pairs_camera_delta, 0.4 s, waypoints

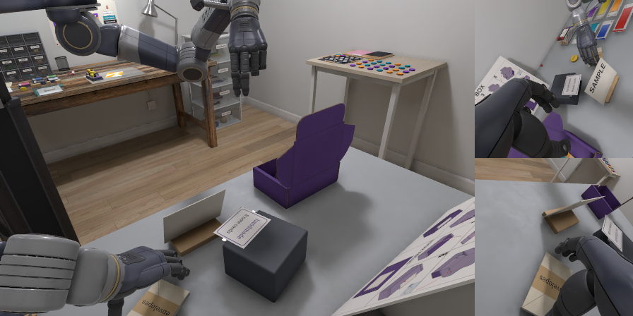R -152 235 501, 6 86 51, 44 -48 76, 96, tips 15 -14 121, 21 107 122, 4 111 122, -12 110 120, -28 107 100. L 8 -158 660, 5 89 45, -1 -45 89, 50, tips 15 -14 125, 23 -79 126, 6 -79 125, -10 -40 66, -22 -39 60. Base. Camera 473, -5 -87 -50

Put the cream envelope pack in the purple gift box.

R: position x=+0 y=+11 z=+7 rotation rx=+0.0 ry=+0.0 rz=-0.1 grip=-5 thumb thumb_x=+0 thumb_y=+8 thumb_z=+4 index index_x=+0 index_y=-10 index_z=+3 middle middle_x=+0 middle_y=-12 middle_z=+3 ring ring_x=+0 ring_y=-11 ring_z=+1 little little_x=+0 little_y=-9 little_z=+6 | L: position x=+0 y=+0 z=+0 grip=-1 thumb thumb_x=+0 thumb_y=+0 thumb_z=+0 index index_x=+0 index_y=+0 index_z=+0 middle middle_x=+0 middle_y=+0 middle_z=+1 ring ring_x=+0 ring_y=+0 ring_z=+0 little little_x=+0 little_y=+0 little_z=+0
